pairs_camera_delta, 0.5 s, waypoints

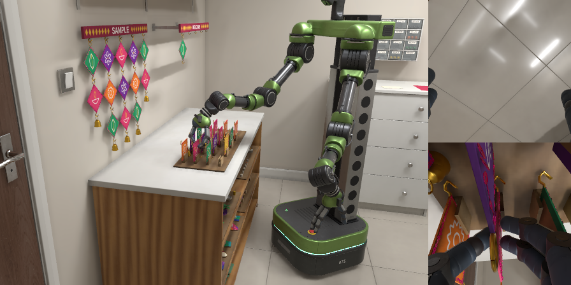R -74 12 1756, -13 98 -18, 97 9 -22, 2, tips 0 -11 145, 12 10 146, -12 7 147. L 465 329 1494, -1 95 33, 93 -11 36, 126, tips 0 75 145, 12 -74 147, -12 -74 147. Base. Camera 1423, 1 -95 -32

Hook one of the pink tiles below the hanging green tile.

R: position x=+0 y=-32 z=-11 grip=-2 thumb thumb_x=+0 thumb_y=+10 thumb_z=-4 index index_x=+0 index_y=-8 index_z=-3 middle middle_x=+0 middle_y=-10 middle_z=-4 | L: position x=+0 y=+0 z=+0 rotation rx=-0.1 ry=+0.0 rz=+0.0 | base forward=+0 left=+0 turn_left=+0.0
